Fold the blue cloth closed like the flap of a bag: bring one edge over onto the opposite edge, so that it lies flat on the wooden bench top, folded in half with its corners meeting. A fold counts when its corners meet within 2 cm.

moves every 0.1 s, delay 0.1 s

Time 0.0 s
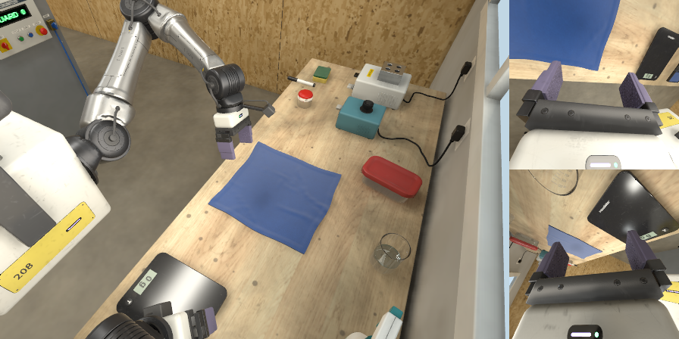C549 R471643280522590538407531482094e416639206 L490635387515593465459474413094e426575459

hold
B500504501
B500516504
B501531508
B501545511
B501554513
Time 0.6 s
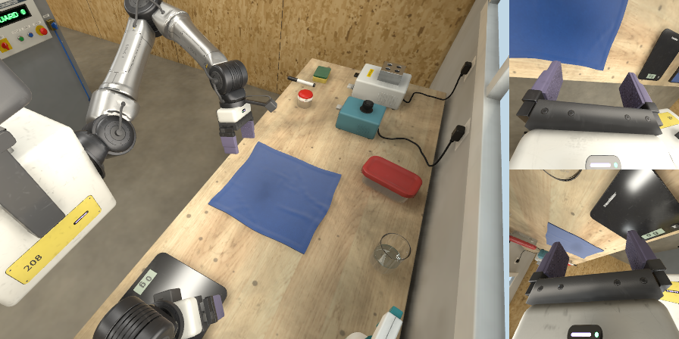C549 R477642292522590538407531480094e424639217 L494635399515593465460474412094e429575470

B503559514
B504560515
B503555514
B503546511
B503533508
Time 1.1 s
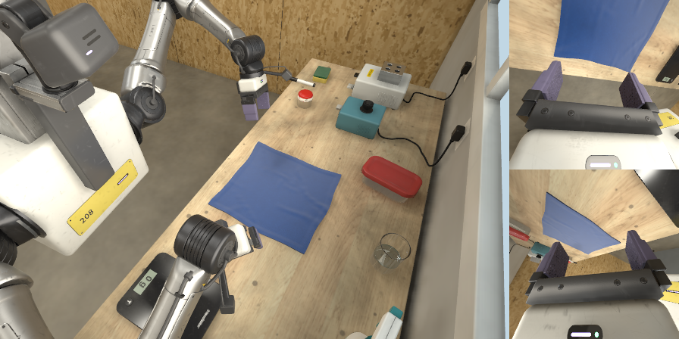C549 R494643324520590539408531476094e444639245 L506635432517593467465474410094e436575498

B501518505
hold
hold
hold
hold
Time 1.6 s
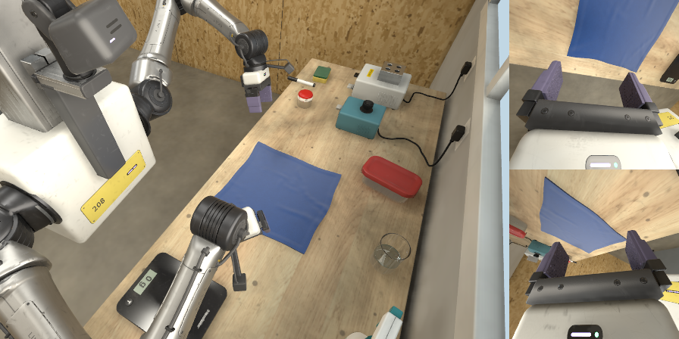C549 R496643328519590539408531475094e447639249 L507635435517593466466474410094e437575502

hold
hold
hold
hold
hold
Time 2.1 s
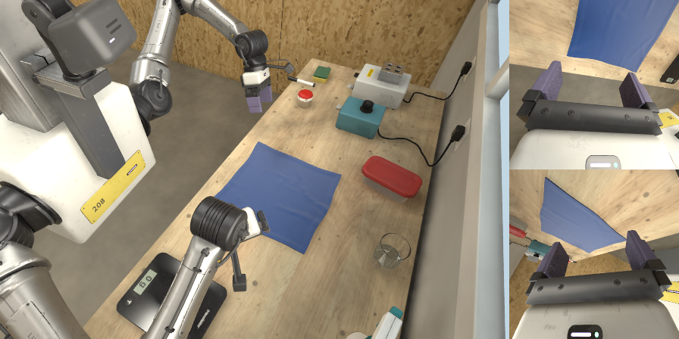C549 R496643328519590539408531475094e447639249 L507635436517593467466474410094e437575502

hold
R507501503493498498493 L510501494502500499493
R516501505485495496481 L522501488504501497481
R525502508479493494500 L535503483507501495500
R529504510476492494472 L541505481508501495474
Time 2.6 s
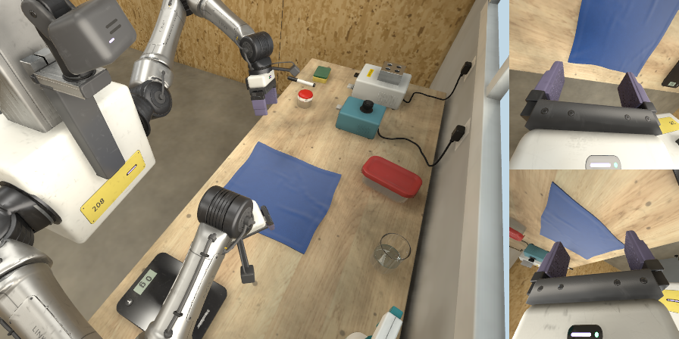C549 R502643330522595524412530464081e453633255 L515636432521594472464481409080e448575500

R530506511475491495500 L541509479507501495500e549495479
R530507510477490496478e522470531 L541510478507502495479e546489473
R529509510480490497500e518474529 L541512478506502495500e544487468
R529510509482489498483 L541515478505502496484e542488465
R528513510486488499500 L540518478503502497500
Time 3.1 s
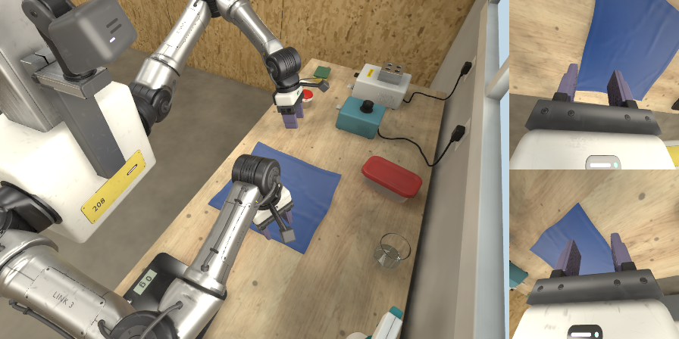C549 R518648336527596490422515439042e465620271 L537642420527595483460495408041e473570485

R527515510490488500486 L538520479502503498487
R526519509494488501500 L537522479502503498500
R525521507496488501500 L536525479501503499500
R523524504497488501500 L534528480501503499500
R521526503497488502500 L531530483501503499500
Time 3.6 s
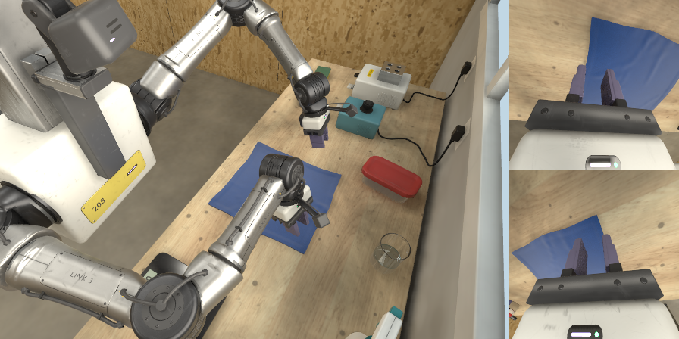C549 R531657340528595484437506422028e469622282 L557655409528595485455499411028e492572467

R517525501497488502500 L526530485500503499500
R514523499497490501500 L522529489500502499500
R509519498498492501500 L515524492500502499500
R506514498499494501500 L510518495500502499500
R503507499 L505509498
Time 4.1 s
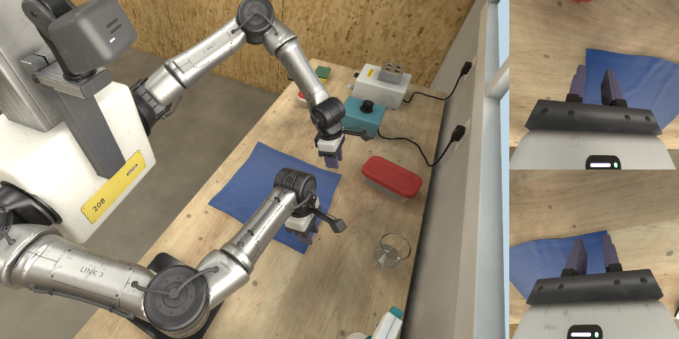C549 R538668340528595484451500413028e470626286 L566668404528595484452499413028e503580457

L502503499
hold
hold
R504509497 L509507493
R508518495e500505502 L517515486
R508523494 L518522485
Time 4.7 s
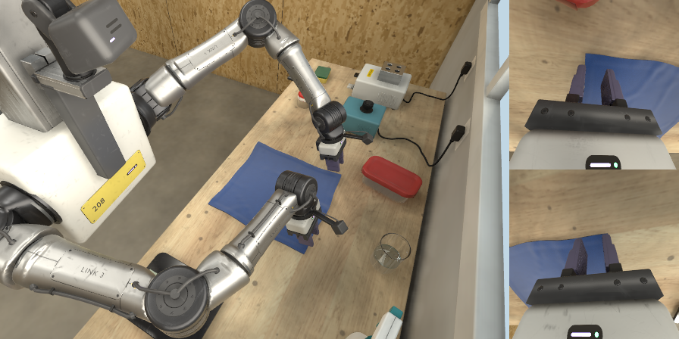C549 R539671339528595485451500413028e470628287 L570671402528595484451500413028e506583453

R505521496 L513524489
R502519499 L507521494
R500514501500500500493 L502515498500500500493
R501507501 L500507499
R501505502500500500490 L499505499500500500490
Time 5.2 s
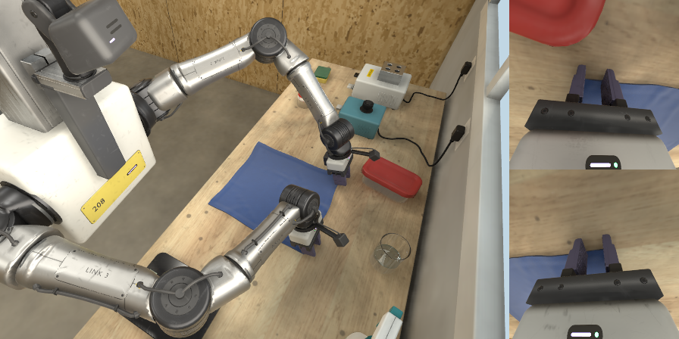C549 R541680338528595484451500413027e470632288 L574680397528595484451500413028e510588447

R500505502500500500490 L497505498500500500490
R499505502500500500490 L496505499500500500491
R499505501499500500491 L496505498
R499505502499500500493 L496505499501500500495
R499505502 L496505498500500500495
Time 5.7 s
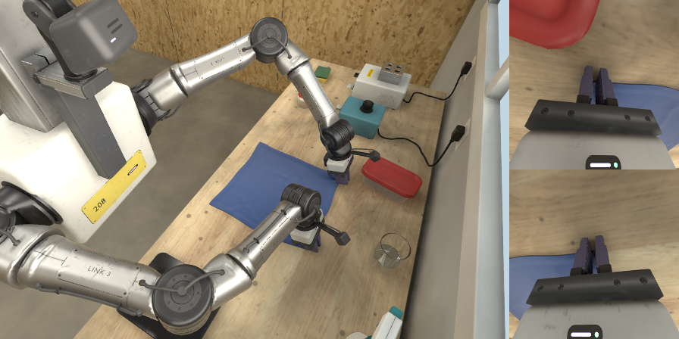C549 R542680339528595484451500413005e470632289 L574680396528595484451500413006e511588446

R499505502
L497505499
hold
L497505500500500500490
hold
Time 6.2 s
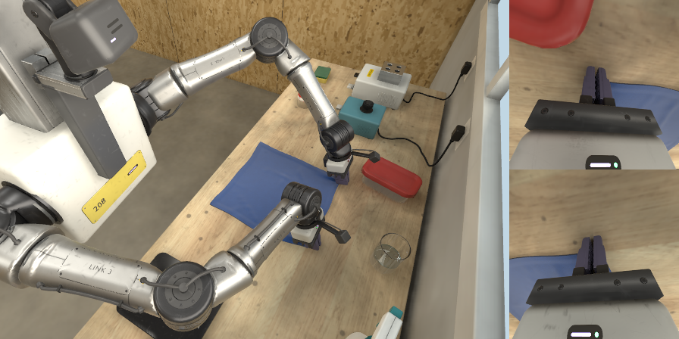C549 R542680340528595484451500413004e470632290 L574680396528594484451500413003e511588446

hold
R493492503500500499500 L492492503
R487479507 L486479508
R480468512499500498500 L480468514500500499500
R475464515499500498500 L477464518e477476530
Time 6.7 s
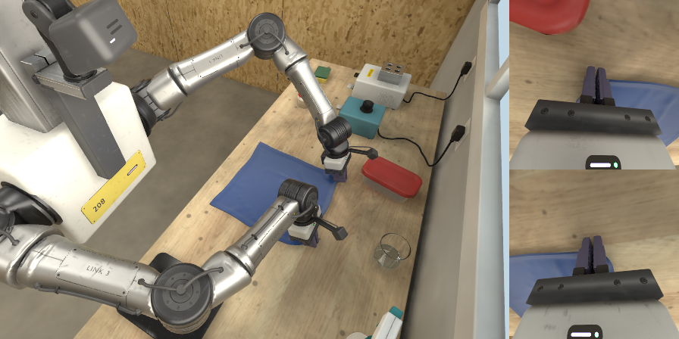C549 R539674341529594484451500413004e470628288 L570674398529594484451500413003e506581451

R470462517499501498500 L473463520e472477535
R467463518498501498500e500476496 L469463522499500500500
R465463520498500498500 L467463523499500499500
R463466521498500498500 L465466524
R459475523499501498500e501477506 L462476526500500499500
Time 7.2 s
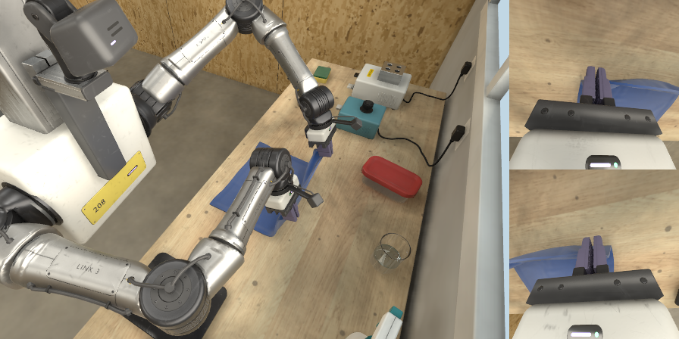C549 R522655351534592482451501413004e470617287 L554655409531593482451500413003e489572471

R456489523498501498500e501476508 L459490528
R456507523e502482512 L458508527500501500500
R458523523498500499500e503491515 L460523525500501499500
R462533521498500498500e504503517 L463533522500500499500
R466536519498500498500e505514519 L466536520e485514519
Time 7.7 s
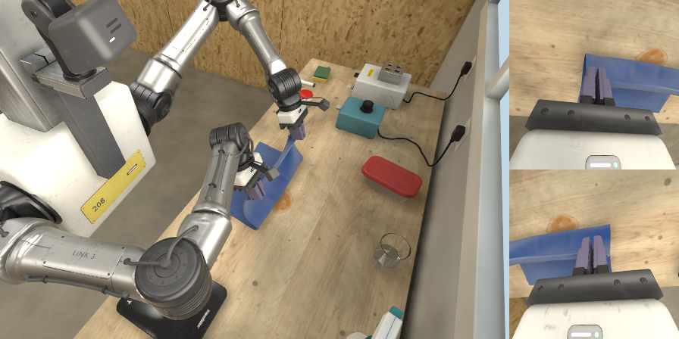C549 R500656363538590479451501413004e472611293 L533656422533593481450500413003e473575488

R470535517e505518519 L470534517500500499500e489513515
R474530515499500499500 L474530515
R479525512499500499500 L479524512
R484519509 L484518509
R491511505499500500500 L491510505
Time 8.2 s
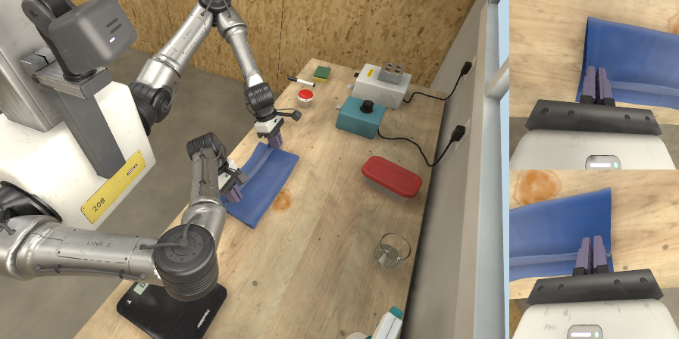C549 R486671371541588477451501413004e473619302 L519672429533592480450500413003e468582495

hold
hold
L501500501
R500500500500500500526 L500500501500500500527
hold
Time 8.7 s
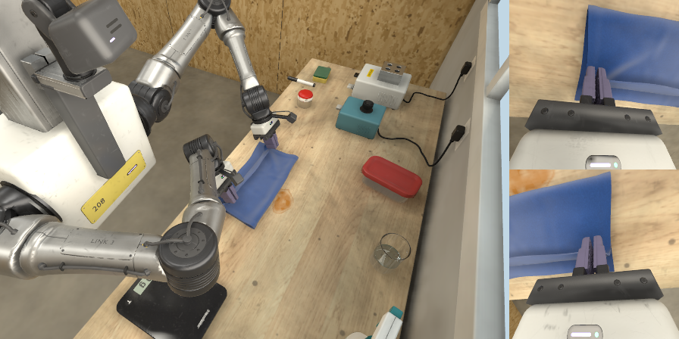C549 R485673372541588477451500413004e473619303 L518673430533592480450500413003e468582495

hold
hold
hold
hold
hold
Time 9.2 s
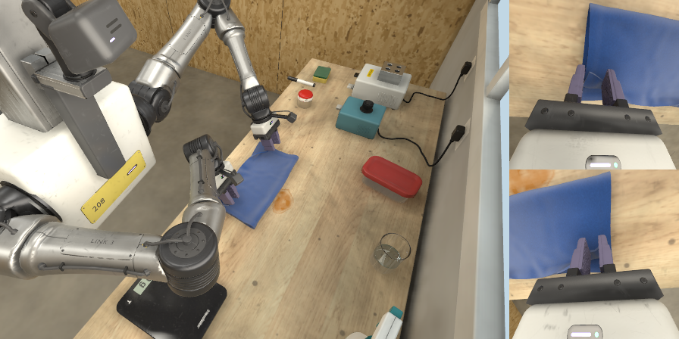C549 R485673372541588477450500413025e473619302 L518673430533592480450500413030e468582495

hold
R499499501501500500515 L500499500500500500515
R497491502503499500500 L497491502502499499500
R494481503507498500531 L495481504505499498540e491476492
R491471504513497501500 L498470506509498499500e490464484
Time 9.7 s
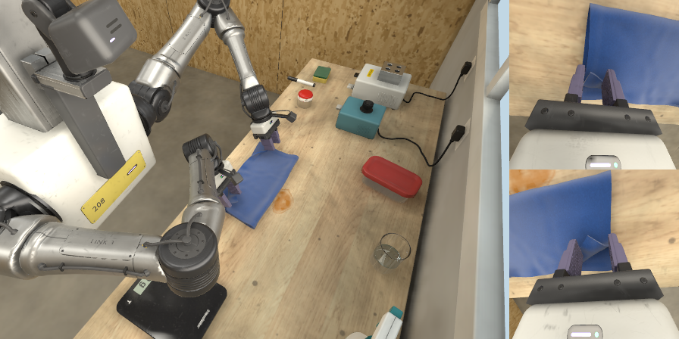C549 R484670373541589480451503413049e473618301 L517671431534592482451502413037e466578494

R491465504517497503540 L503463507512498499540e491458477
R493462504518497506500 L509461506513498501540e494457473
R495465503516497508500 L511465505513498502534e497463472
R497479502510498505500 L508479503509498502500
R499493501504499502500 L503492501
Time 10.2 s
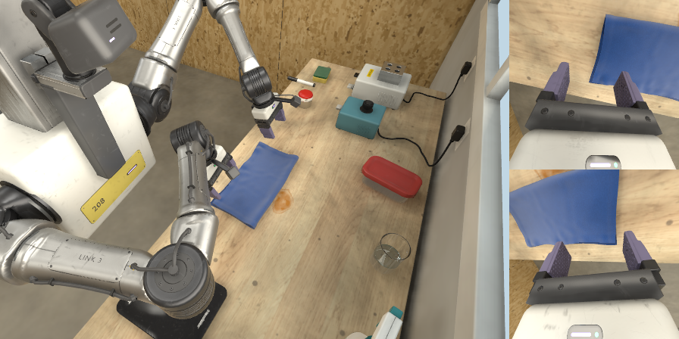C549 R480652375534594508455524414094e471617290 L520653434534594504454520414082e463559482

hold
hold
hold
hold
hold
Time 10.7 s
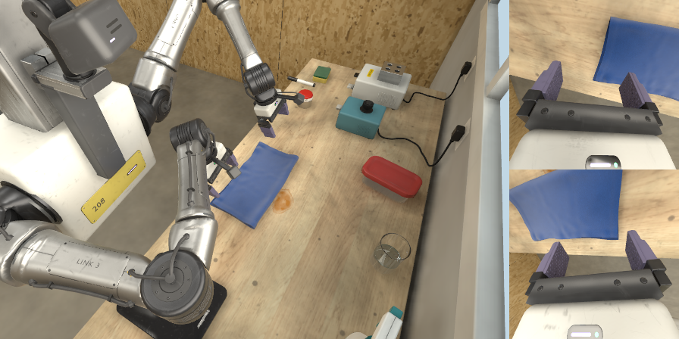C549 R480652375533594510455525414094e471617289 L520652434534594505454521414094e463559482

hold
hold
hold
hold
hold
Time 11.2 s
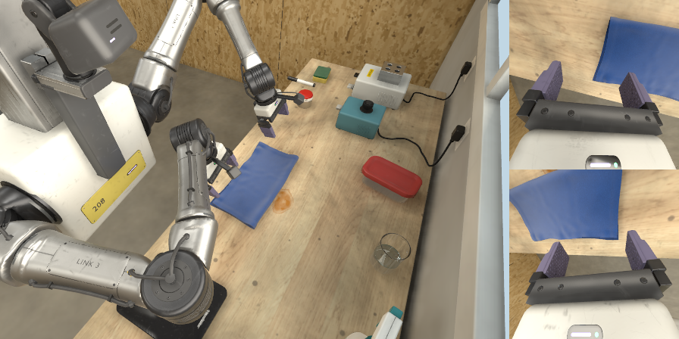C549 R480652375533594510455525414094e471617289 L520652434534594505454521414094e463559482

hold
hold
hold
hold
hold
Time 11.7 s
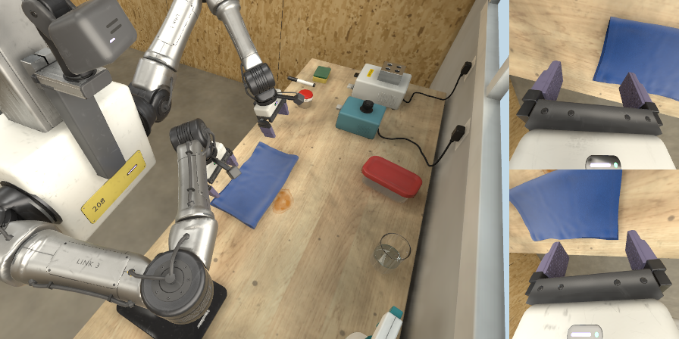C549 R480652375533594510455525414094e471617289 L520652434534594505454521414094e463559482

done
